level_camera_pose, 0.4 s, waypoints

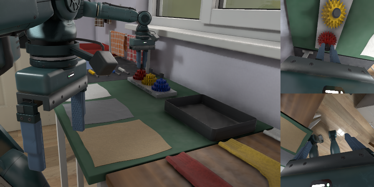R -118 197 346, 0 100 0, -23 0 -97, 110. L 14 243 1139, 0 100 0, -90 0 -44, 17. Base. Camera 327, 1 32 95, 100 -3 0
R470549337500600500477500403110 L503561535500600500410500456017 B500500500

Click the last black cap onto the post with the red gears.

L503560535500600500411500455033
